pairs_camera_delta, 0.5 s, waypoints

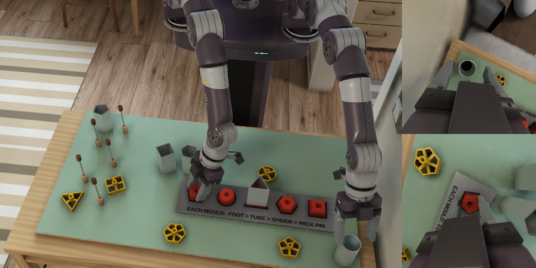R -11 164 1334, -30 73 61, -46 -68 58, 43. L 384 256 1142, 5 91 41, -99 8 -8, 74. Base. Camera 2018, 0 -65 -76

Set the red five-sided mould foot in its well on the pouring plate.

R: position x=+1 y=+0 z=+0 rotation rx=-0.1 ry=+0.2 rz=-0.7 grip=+22 | L: position x=-1 y=+20 z=+27 rotation rx=+0.3 ry=+0.1 rz=+0.4 | base forward=+0 left=+0 turn_left=+0.0
